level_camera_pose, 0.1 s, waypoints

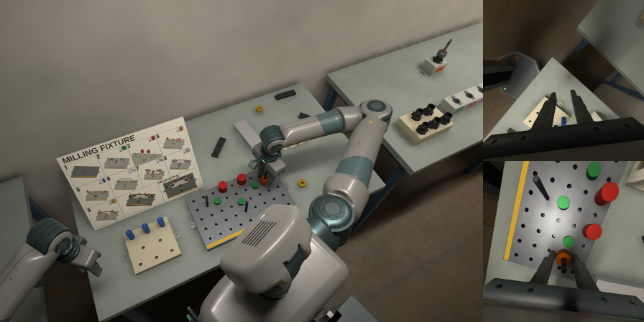R 132 1089 633, 0 100 0, -59 0 81, 44. L -401 978 257, 0 100 0, -97 0 24, 36. Base. Camera 1136, 3 83 55, 100 -4 0
R533772408500600500441500581044 L400744314500600500403500524036 B500500500

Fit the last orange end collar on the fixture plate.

R533768408500600500440500580044 B500501500
